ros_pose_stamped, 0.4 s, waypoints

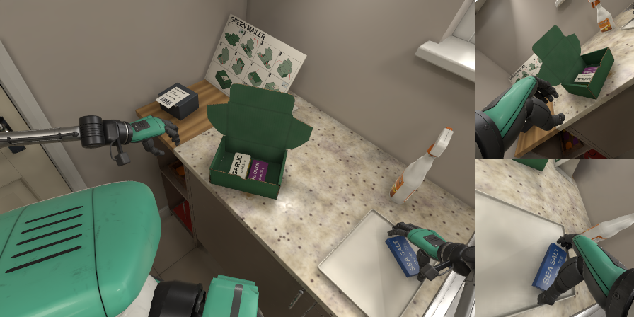R 362 -658 938, 3 -5 -100, 91 41 1, 96, tips 15 -20 119, 21 114 119, 4 114 121, -12 114 117, -27 108 100. L 492 61 1078, 29 -25 -93, -67 64 -38, 37, tips 15 -21 124, 21 -73 126, 3 -72 126, -13 -73 121, -27 -76 110. Base. Camera -49 -207 1708, 65 7 -76, 17 -98 5
right_pose: {position: {x: 0.3623, y: -0.6583, z: 0.9379}, orientation: {x: 0.545, y: 0.838, z: -0.012, w: 0.026}}
right_gripper: {position: 0.0960}
right_thumb: {thumb_x: 0.0152, thumb_y: -0.0199, thumb_z: 0.1187}
right_index: {index_x: 0.0209, index_y: 0.1138, index_z: 0.1194}
right_middle: {middle_x: 0.0043, middle_y: 0.1139, middle_z: 0.1206}
right_ring: {ring_x: -0.0124, ring_y: 0.1145, ring_z: 0.1172}
right_little: {little_x: -0.0274, little_y: 0.1080, little_z: 0.0997}
left_pose: {position: {x: 0.4915, y: 0.0610, z: 1.0781}, orientation: {x: -0.389, y: 0.901, z: -0.174, w: 0.085}}
left_gripper: {position: 0.0368}
left_thumb: {thumb_x: 0.0154, thumb_y: -0.0208, thumb_z: 0.1242}
left_index: {index_x: 0.0211, index_y: -0.0730, index_z: 0.1257}
left_middle: {middle_x: 0.0035, middle_y: -0.0723, middle_z: 0.1257}
left_ring: {ring_x: -0.0126, ring_y: -0.0731, ring_z: 0.1211}
left_little: {little_x: -0.0275, little_y: -0.0759, little_z: 0.1096}
base: {forward: 0.0000, left: 0.0000, turn_left: 0.000}

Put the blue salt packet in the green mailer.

right_pose: {position: {x: 0.3623, y: -0.6581, z: 0.9280}, orientation: {x: 0.545, y: 0.838, z: -0.012, w: 0.027}}
right_thumb: {thumb_x: 0.0152, thumb_y: -0.0201, thumb_z: 0.1186}
right_index: {index_x: 0.0208, index_y: 0.1133, index_z: 0.1191}
right_middle: {middle_x: 0.0043, middle_y: 0.1140, middle_z: 0.1205}
right_ring: {ring_x: -0.0123, ring_y: 0.1146, ring_z: 0.1171}
right_little: {little_x: -0.0282, little_y: 0.1110, little_z: 0.0974}
left_pose: {position: {x: 0.4915, y: 0.0614, z: 1.0781}, orientation: {x: -0.389, y: 0.900, z: -0.174, w: 0.085}}
left_thumb: {thumb_x: 0.0150, thumb_y: -0.0201, thumb_z: 0.1247}
left_index: {index_x: 0.0211, index_y: -0.0730, index_z: 0.1258}
left_middle: {middle_x: 0.0035, middle_y: -0.0725, middle_z: 0.1257}
left_ring: {ring_x: -0.0126, ring_y: -0.0732, ring_z: 0.1211}
left_little: {little_x: -0.0276, little_y: -0.0760, little_z: 0.1096}
